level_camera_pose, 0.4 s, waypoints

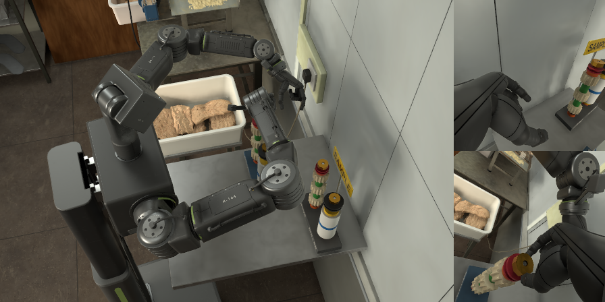R 51 1213 1009, 0 100 0, 21 0 98, 12, tips 4 23 103, 14 56 105, 6 38 53, -9 35 47, -18 35 43. L 157 1230 1060, -6 71 -70, -100 0 9, 32, tips 12 -9 104, 12 -70 105, 6 -37 62, -9 -34 55, -18 -33 49. Base. Camera 1476, -3 81 59, 100 4 0
R513803502500600500521500598012t500500500i500500500m500500500r500500500l500500500 L539808515494571430400500509032t500500500i500500500m500500500r500500500l500500500 B500500500

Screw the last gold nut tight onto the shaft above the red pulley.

R512803502500600500535500594000t519528488i504472488r500501500l500499500 L539807515494571430400500509032m500500499l500500499
